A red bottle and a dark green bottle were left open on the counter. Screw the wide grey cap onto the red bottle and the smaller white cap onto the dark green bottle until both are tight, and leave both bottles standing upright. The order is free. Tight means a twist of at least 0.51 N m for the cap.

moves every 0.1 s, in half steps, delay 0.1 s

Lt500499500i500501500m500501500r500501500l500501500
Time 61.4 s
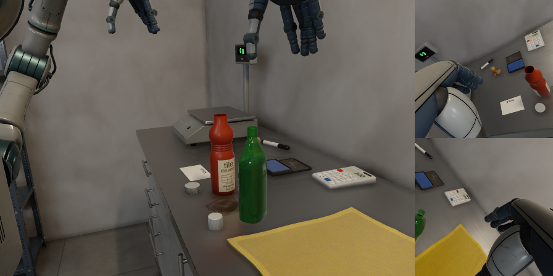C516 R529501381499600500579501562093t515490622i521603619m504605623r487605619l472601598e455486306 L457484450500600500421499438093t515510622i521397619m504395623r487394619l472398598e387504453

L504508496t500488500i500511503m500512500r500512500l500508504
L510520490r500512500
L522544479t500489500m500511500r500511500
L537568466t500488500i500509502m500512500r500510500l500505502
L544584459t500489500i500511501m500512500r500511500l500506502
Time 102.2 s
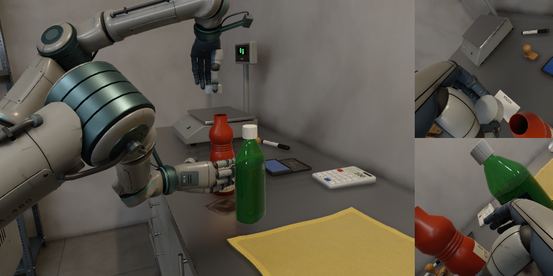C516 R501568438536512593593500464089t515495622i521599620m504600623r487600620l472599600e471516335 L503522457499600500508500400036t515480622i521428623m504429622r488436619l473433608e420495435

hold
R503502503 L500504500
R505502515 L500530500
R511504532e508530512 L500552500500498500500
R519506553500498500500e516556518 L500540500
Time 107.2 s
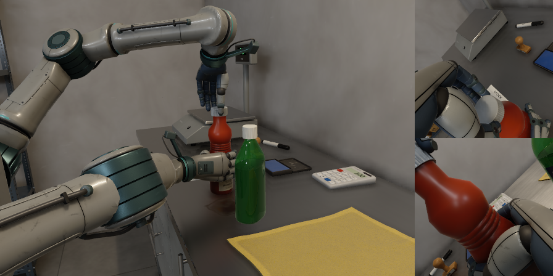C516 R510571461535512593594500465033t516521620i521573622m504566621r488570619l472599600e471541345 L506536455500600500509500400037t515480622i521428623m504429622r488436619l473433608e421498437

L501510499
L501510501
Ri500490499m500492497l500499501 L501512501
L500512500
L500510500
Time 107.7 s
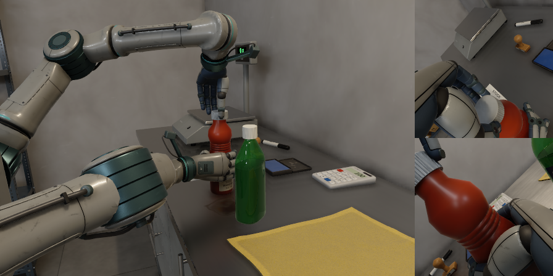C516 R510571461535512593594500465033t515521620i521573622m504566621r488571619l472597601e471541345 L506539455500600500509500400037t515480622i521429623m504429622r488436619l473433608e421498438

Rl500498501 L500500500t501489498m500505499
Li499506500
Lt501488497
hold
Rt500521496r500492498l500498501 Li500506499
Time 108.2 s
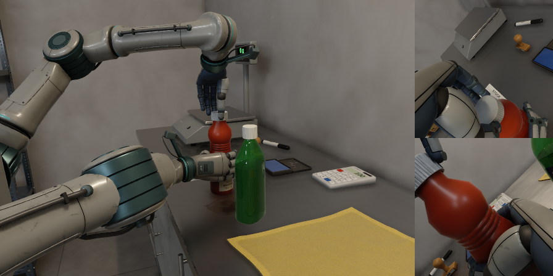C516 R510571461535512593594500465033t515521620i522573622m504566621r488571619l472595602e471541345 L506539455500600500509500400036t515480622i521429624m504429623r488436619l473433608e421498438

hold
Lt501489498
L500502500500510500500t502482496i499509498m500506498
Rt501522495l500498501 L500502500500524500500t502477494i499512498m500508498
L501504501500548500500t502474492i499514497m501508497
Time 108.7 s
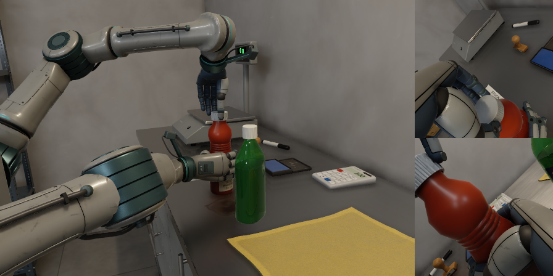C516 R510571460535512593594500465034t515521620i521573622m504566621r488570619l472593603e471541345 L506539454500600500503500400036t516480622i521429623m504429623r488436619l473433608e420498439

L501504501500576500500t501472491i499516497m501509497e447546571
L499502501500592500500t501469489i499519496m501511496
Rt500521496l500498501 L499502504500596500500
L500502503500594500500t501470489e451574558
L500502503501596499500t500472490
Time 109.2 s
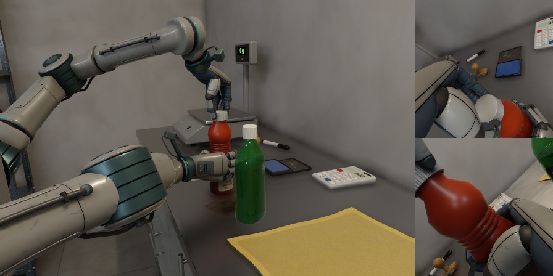C516 R510571461535512593594500465034t515521620i521573623m504565621r487570619l472590604e471541345 L506539454499600500433500425035t517478622i521428623m504429623r488436619l473433608e408510454

L500502503499596499500t500473491i500518496
L499502504500596500500t500475491i500517496m501510496
L499502504500594500500t499475492m501510497
L500502503500596500500i499516497
L501502501499596499500t499473491i499517497e533518500
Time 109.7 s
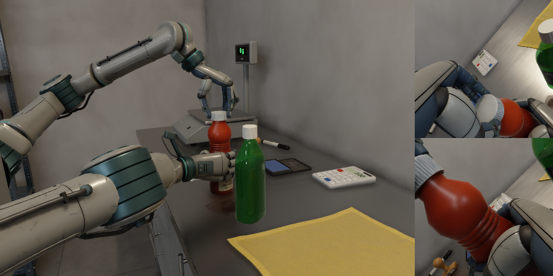C516 R510571461535512593594500465034t515520620i522573622m504565621r487570619l472590604e471541345 L506539454499600501400499496035t517478622i522428623m504429622r488436619l473433608e402523462

L500502503500594500500
L502502504500596500500
L501502501499596501500t500476492m501511496
L501502501499590501500t500478493i499517497e590496458
L501504501501580501500i499516497
